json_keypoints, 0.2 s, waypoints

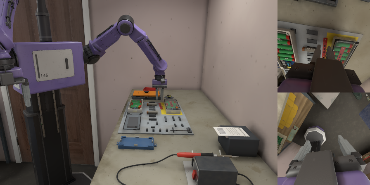R 415 -280 229, 0 0 -100, 0 -100 0, 94. L 363 567 57, 0 0 -100, 77 63 0, 22. Base. Camera 1125 -410 439, -67 69 -27, 72 70 -1
{"right": {"points": [414.9, -280.3, 349.2, 414.9, -223.3, 229.2, 414.9, -337.3, 229.2]}, "left": {"points": [363.3, 566.8, 177.2, 379.7, 580.2, 57.2, 347.1, 553.6, 57.2]}, "base": [0.0, 0.0, 0.000]}

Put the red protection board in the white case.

{"right": {"points": [415.1, -280.0, 349.1, 415.1, -223.0, 229.1, 415.1, -337.0, 229.1]}, "left": {"points": [368.5, 570.5, 161.0, 382.8, 584.7, 40.9, 352.9, 555.1, 41.2]}}
